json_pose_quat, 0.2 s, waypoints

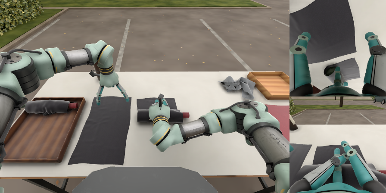R 569 -62 912, 98 0 -22, -11 -87 -49, 31, tips 0 34 129, 13 12 156, -18 9 156. L 610 167 899, 0 0 -100, 98 18 0, 142, tips 0 82 146, 71 -41 147, -71 -41 147. Base. Head 0 45. Camera 108 0 1397, 70 0 -71, 0 -100 0
{"right": {"position": [0.569, -0.062, 0.912], "rotation": [0.161, -0.755, 0.201, -0.603], "gripper": 0.031, "thumb": [0.000, 0.034, 0.129], "index": [0.013, 0.012, 0.156], "middle": [-0.018, 0.009, 0.156]}, "left": {"position": [0.610, 0.167, 0.899], "rotation": [0.002, 0.641, 0.767, -0.001], "gripper": 0.142, "thumb": [0.000, 0.082, 0.146], "index": [0.071, -0.041, 0.147], "middle": [-0.071, -0.041, 0.147]}, "base": [0.000, 0.000, 0.000], "head": [0.002, 0.784]}

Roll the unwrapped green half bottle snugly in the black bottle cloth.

{"right": {"position": [0.582, -0.062, 0.910], "rotation": [0.163, -0.754, 0.206, -0.602], "gripper": 0.037, "index": [0.014, 0.013, 0.155], "middle": [-0.023, 0.012, 0.157]}, "left": {"position": [0.610, 0.168, 0.900], "rotation": [0.000, 0.644, 0.765, -0.002], "index": [0.070, -0.041, 0.147], "middle": [-0.071, -0.042, 0.147]}, "head": [0.003, 0.784]}
